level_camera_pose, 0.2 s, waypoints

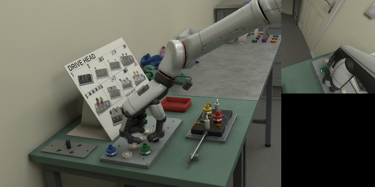R -38 548 1035, 0 100 1, -98 0 -18, 6, tips 25 47 155, 25 87 156, 9 62 105, -14 57 94, -31 56 84. Base. Camera 599, -3 35 94, 100 9 0
R490637509500600501402500482006t500500500i500500500m500500500r500500500l500500500 B500500500

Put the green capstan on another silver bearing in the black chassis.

R490640508500600501402500482006
